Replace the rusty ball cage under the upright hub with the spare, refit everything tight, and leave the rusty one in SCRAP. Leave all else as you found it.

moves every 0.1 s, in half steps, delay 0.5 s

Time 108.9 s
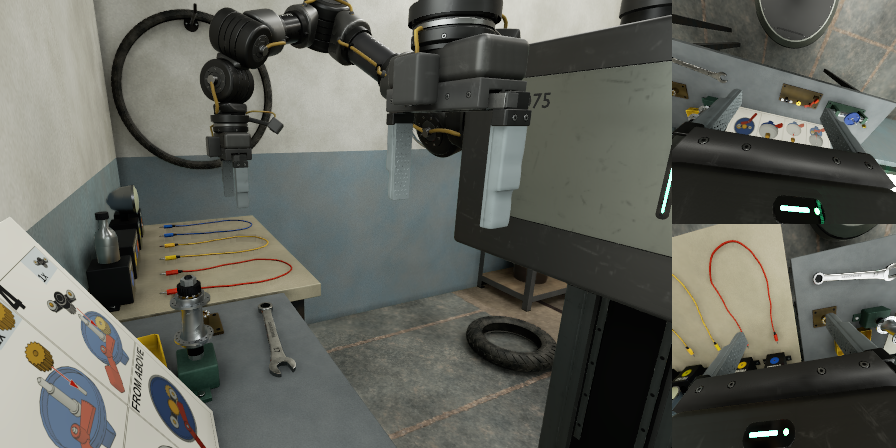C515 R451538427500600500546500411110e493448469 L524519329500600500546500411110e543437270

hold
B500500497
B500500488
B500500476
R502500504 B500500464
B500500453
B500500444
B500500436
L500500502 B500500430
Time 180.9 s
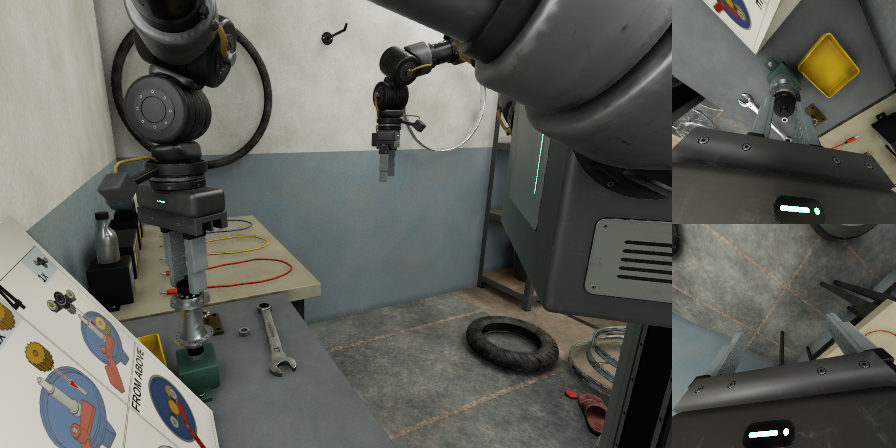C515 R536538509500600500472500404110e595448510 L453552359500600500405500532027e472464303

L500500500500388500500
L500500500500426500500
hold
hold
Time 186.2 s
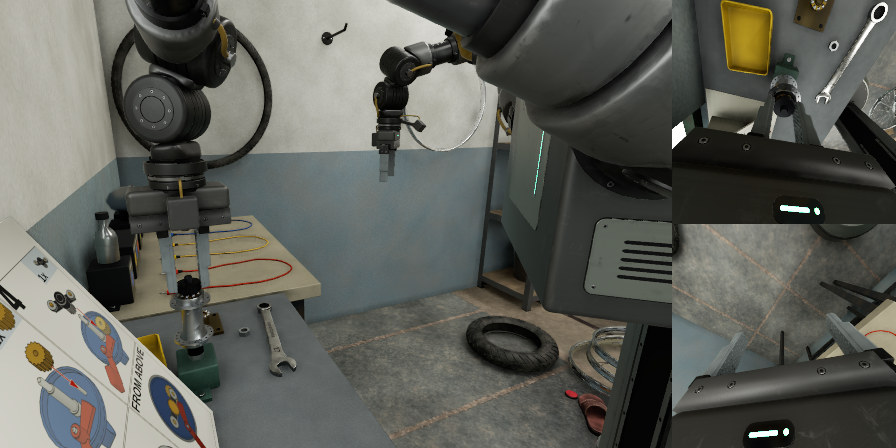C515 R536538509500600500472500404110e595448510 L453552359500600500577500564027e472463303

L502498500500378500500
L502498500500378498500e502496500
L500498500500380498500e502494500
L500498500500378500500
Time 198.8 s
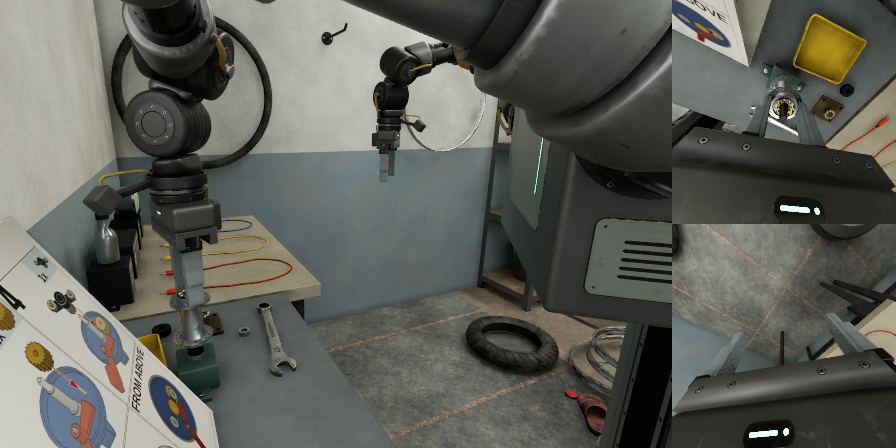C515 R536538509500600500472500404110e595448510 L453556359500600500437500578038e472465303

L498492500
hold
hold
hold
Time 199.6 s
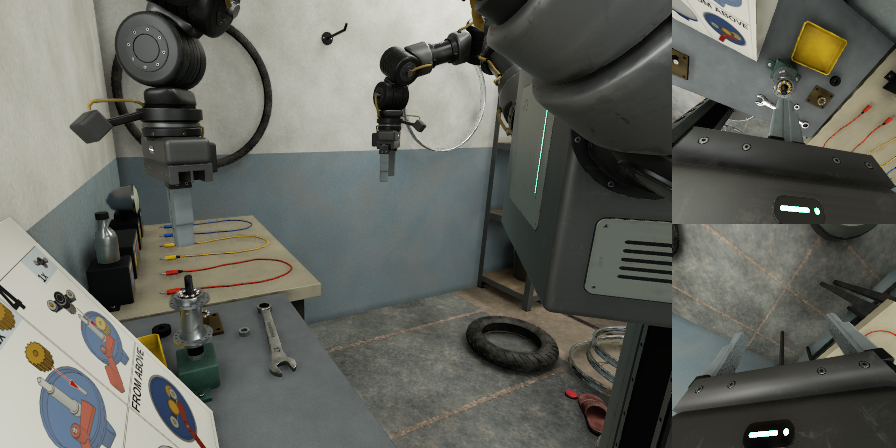C515 R535538509500600500472500404110e595448510 L453538359500600500437500578000e477453303

L500500500500500500533
hold
hold
hold
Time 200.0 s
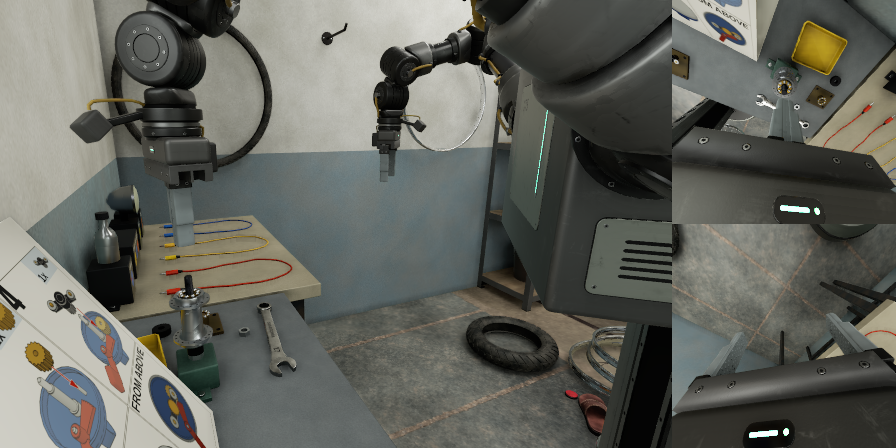C515 R536538509500600500472500404110e595448510 L453538359500600500437500578012e477453303

hold
L500512498
L502526500
L502544500
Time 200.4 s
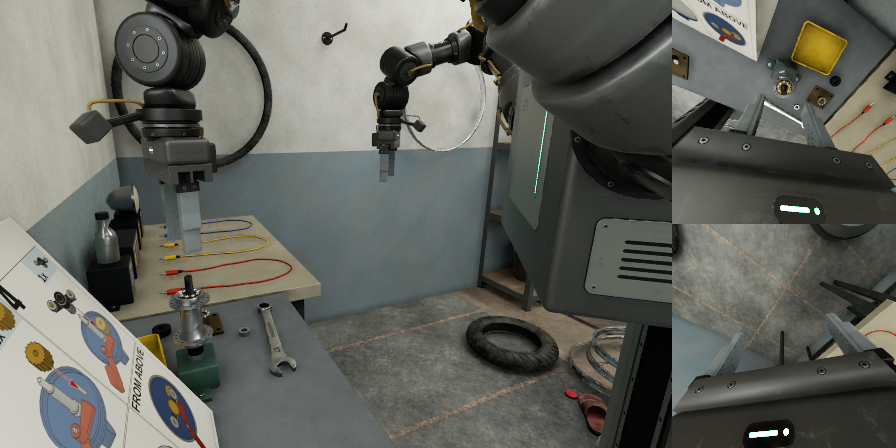C515 R536538509500600500472500404110e595448510 L453538359500600500437500578052e477453303

L500556500
L500558498
L502554500
L502542500
L500528500
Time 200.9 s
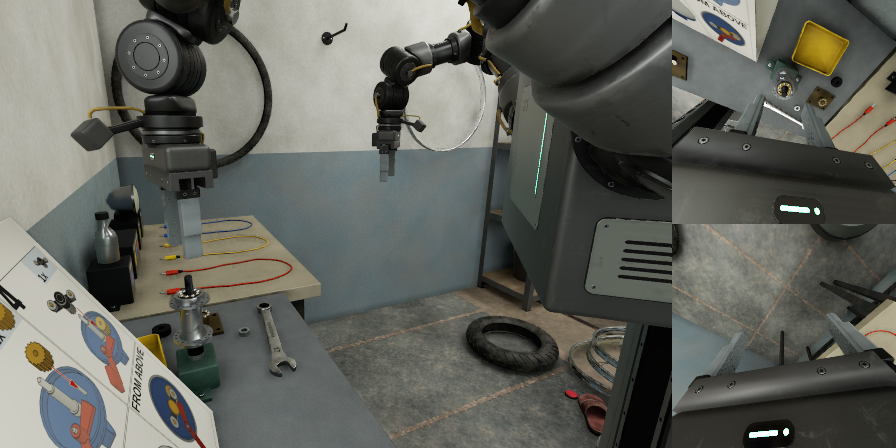C515 R536538509500600500472500404110e595448510 L453541359500600500437500578052e476456303

L500512500
L500504500
hold
hold
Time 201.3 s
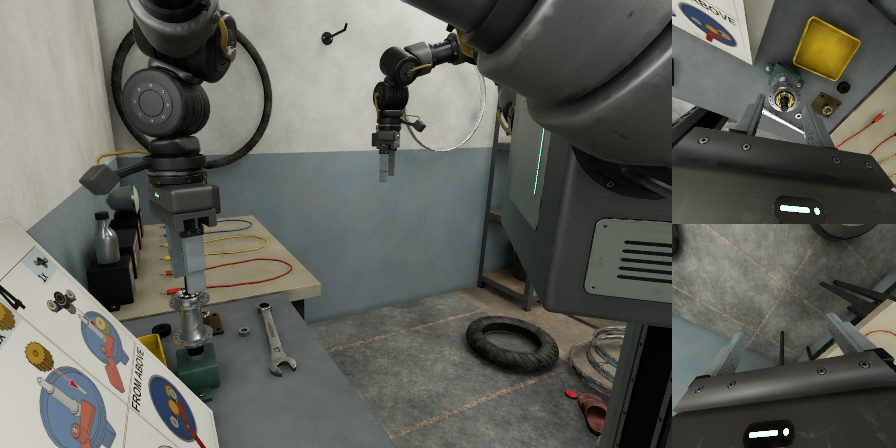C515 R536538509500600500472500404110e595448510 L453553359500600500437500578052e472463304

L500498500500500500460
L500498500500500500460
L500500500500500500460
L500500498500500500460
L500500498500500500490
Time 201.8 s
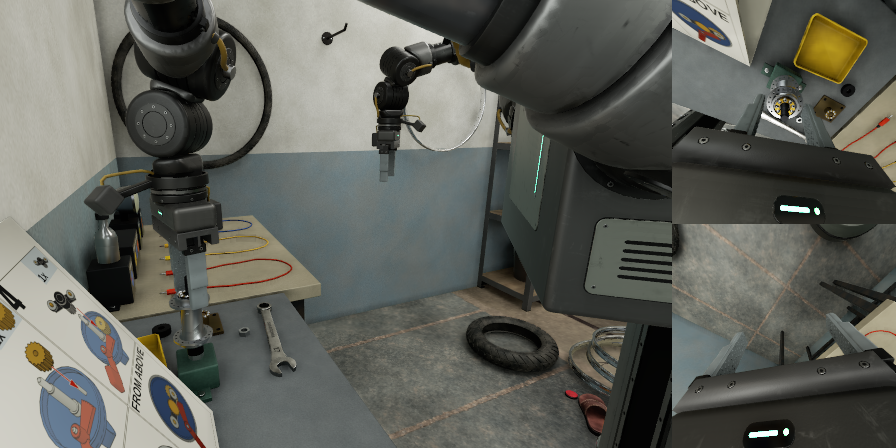C515 R536538509500600500472500404110e595448510 L453556359500600500437500578052e472464304

L500500500500500500490
L500500500500500500490
hold
hold
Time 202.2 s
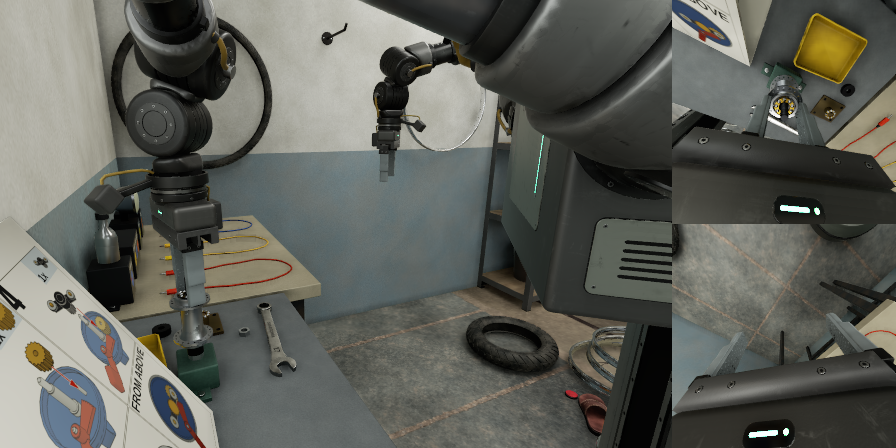C515 R536538509500600500472500404110e595448510 L453556359500600500437500578035e472464304

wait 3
L500498500
L500480500
L500456500e514466501
L500428500
L502408500
L500398500
L502402500e540434506
L506422498e540436508
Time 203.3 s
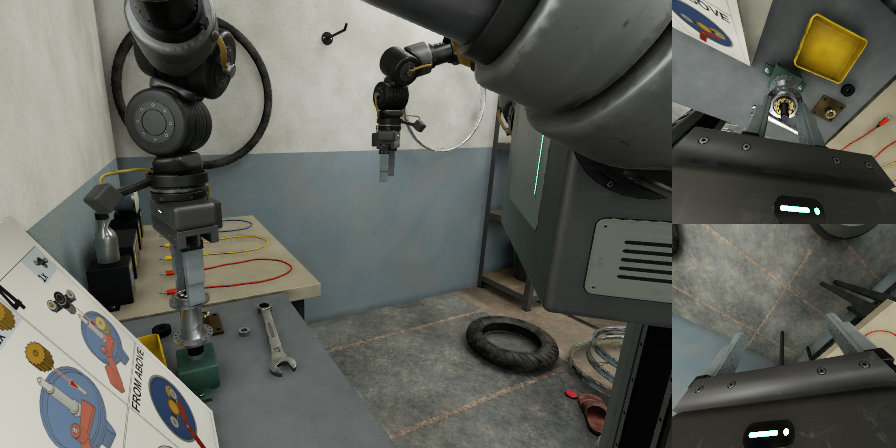C515 R535538509500600500472500404110e595448510 L453553359500600500437500578035e473461304

L512446493498502500500e532454499
L527484485500504500500
L541524476500506500500
L551560468500508500500
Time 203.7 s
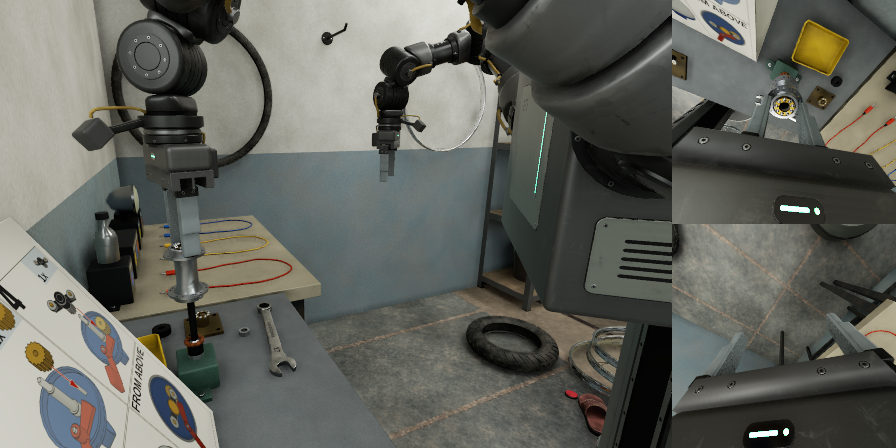C515 R536538509500600500472500404110e595448510 L453534359500600501437500578035e480449304

L557584466500510500500
L557598470500512500500
L551606474500514498500
L541610478500514498500
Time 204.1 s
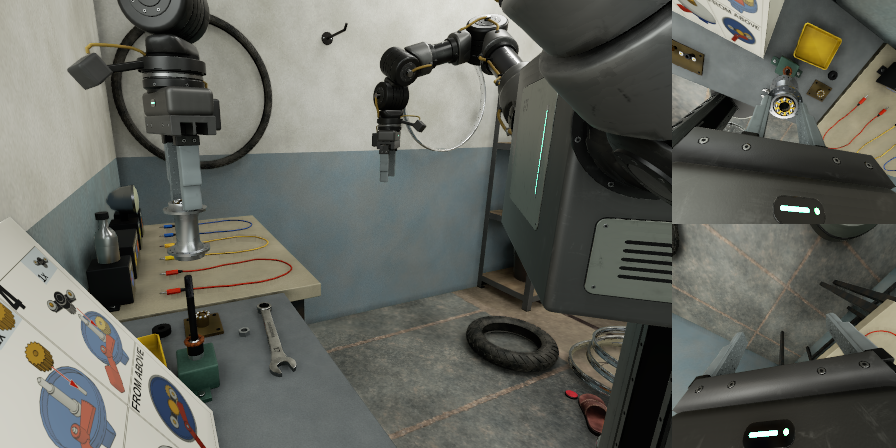C515 R536538509500600500472500404110e595448510 L458526357500600500438500579035e483444300

L531608481500512500500
L520594489500510500500
L510570494500506500500
L504544498
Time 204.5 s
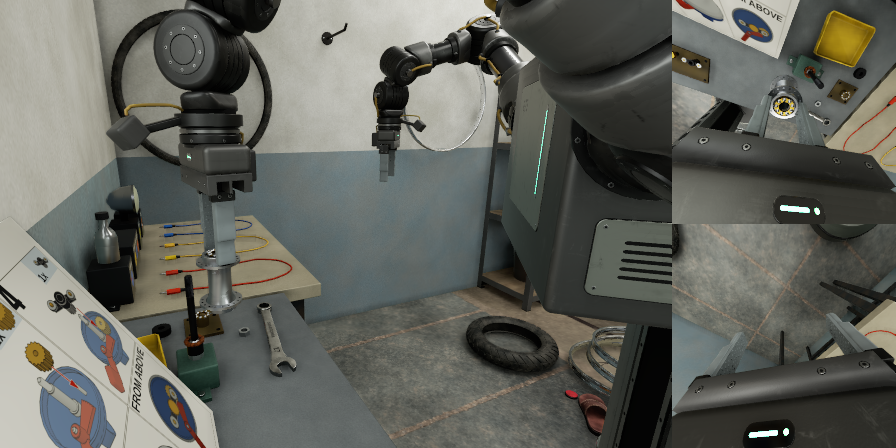C515 R536538509500600500472500404110e595448510 L469545350499600500445500584035e477455293

L502526500
L500512500
hold
hold
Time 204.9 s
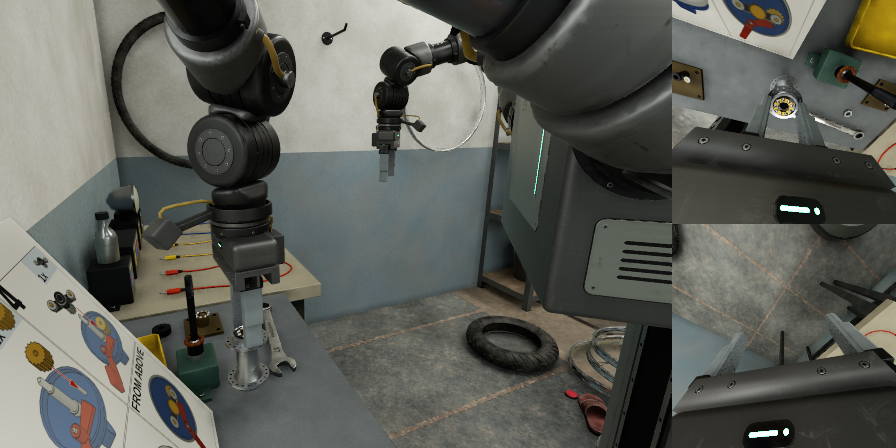C515 R536538509500600500472500404110e595448510 L475566347500600500452500588035e471468294

hold
L500500500
hold
hold
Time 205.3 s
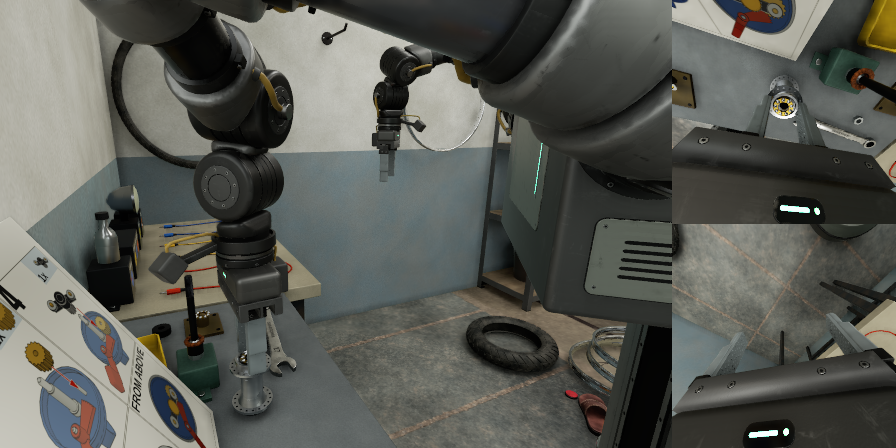C515 R536538509500600500472500404110e595448510 L475571347500600500453500588035e470471294

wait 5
L500500500500500500523
hold
hold
hold
L500496500
L500482500500502502500
L494468502498502506500
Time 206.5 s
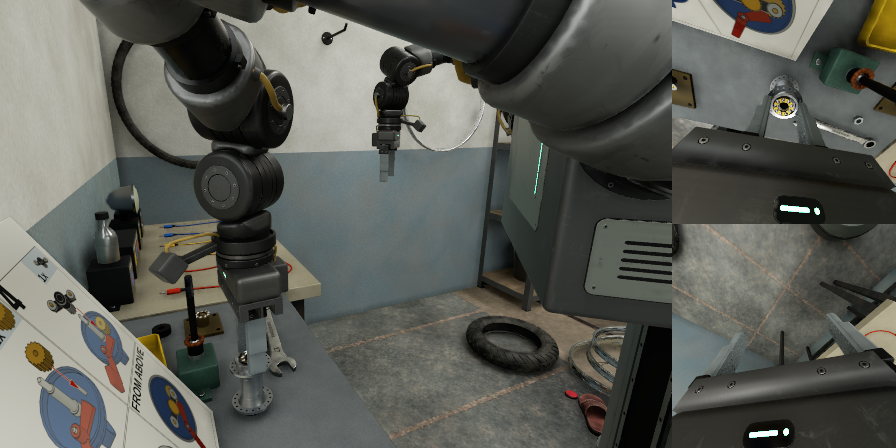C515 R536538509500600500472500404110e595448510 L475571347500600500452500588041e470471294

L480466511493506514500
L463472524487510523483
L450484536483514533500
L442492540482516539500
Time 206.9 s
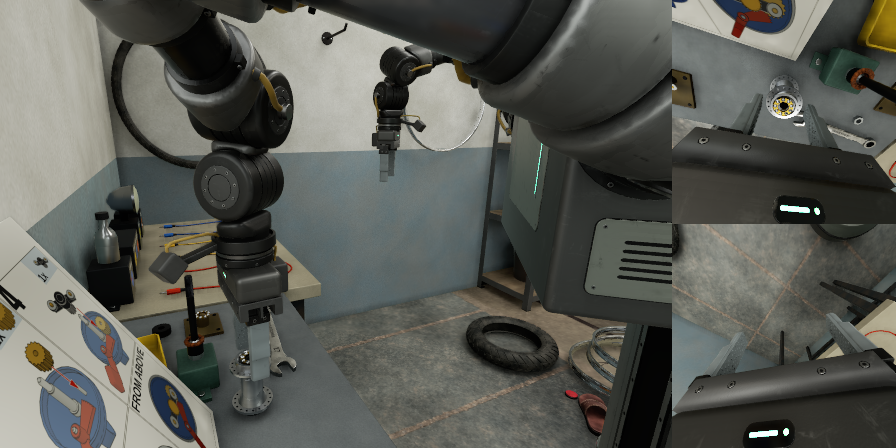C515 R536538509500600500472500404110e595448510 L475570347500600500453500588058e471470294

L440502540482516541500
L441512534484514539500e510506599
L449524520489512532500
L460530508493508522500
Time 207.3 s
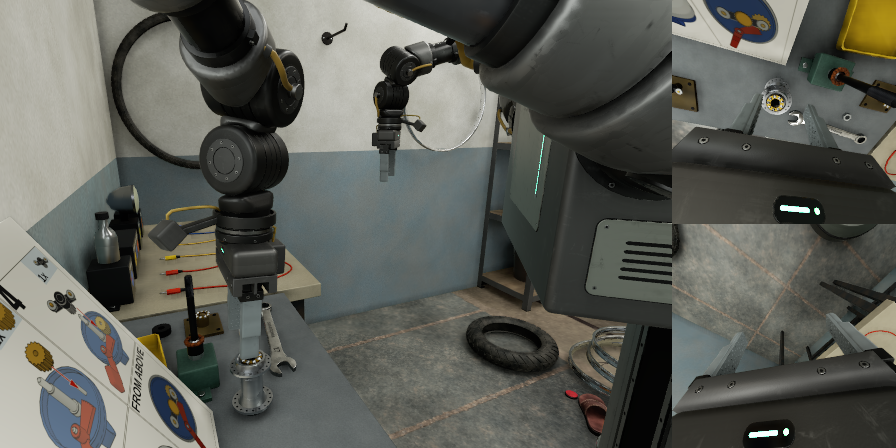C515 R536538509500600500472500404110e595448510 L470564350487599494458500591046e472464306

L472532501
L482528495
L492516496
L498504498
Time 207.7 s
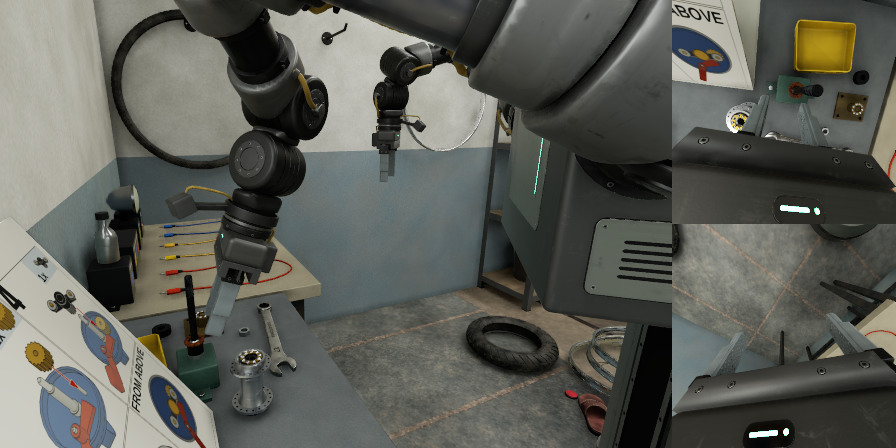C515 R536538509500600500472500404110e595448510 L457565358459590486468500595041e474465325

L500500500
hold
L500500500500500500482
hold
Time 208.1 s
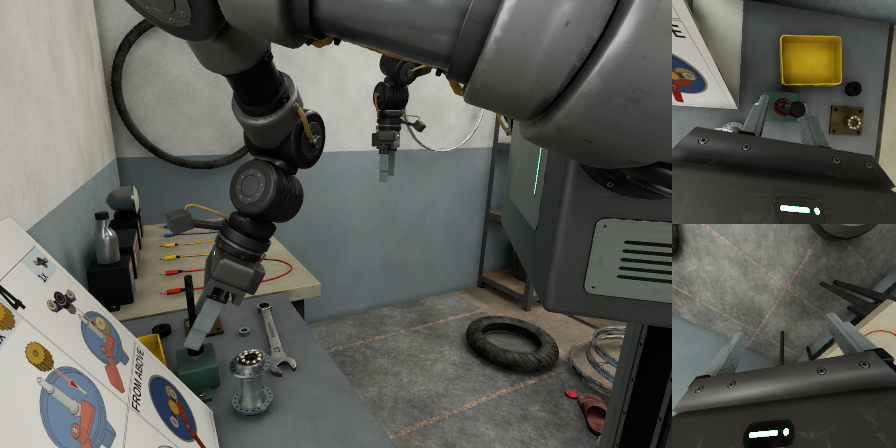C515 R536538509500600500472500404110e595448510 L452571359453587485470500595041e473470327

hold
hold
hold
hold
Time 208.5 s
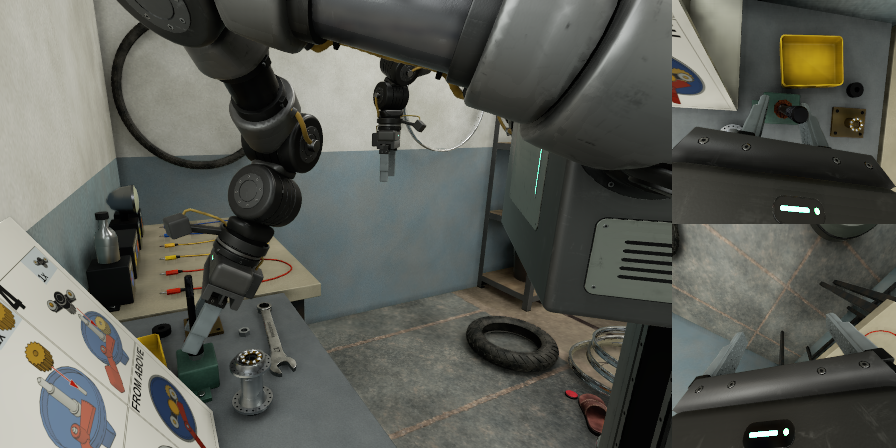C515 R536538509500600500472500404110e595448510 L452571359453587485470500595041e472470327

L500480498
L500456498
L500428500
L500410500e525430479
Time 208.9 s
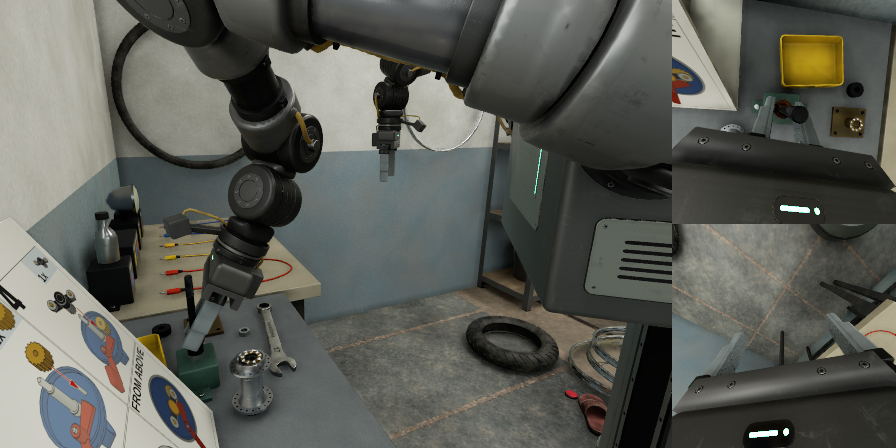C515 R536538509500600500472500404110e595448510 L452571359453587485470500595026e472470327

L502402500e539414484
L500404500e549410488
L494420500500494500500e540434492
L484442501500484500500
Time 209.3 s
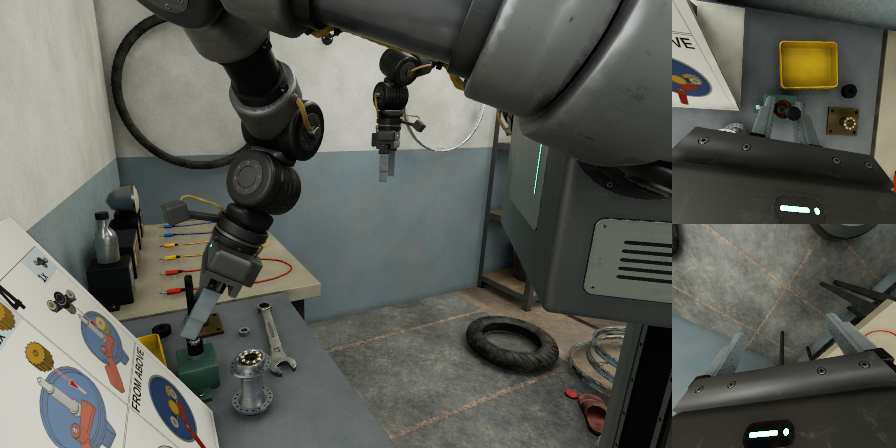C515 R536538509500600500472500404110e595448510 L452563359452587485470500595026e474464325

L462478504500468500500
L442514508500454500500e492532556
L430550509500436500500e490556588
L427574511500426500500e486588603
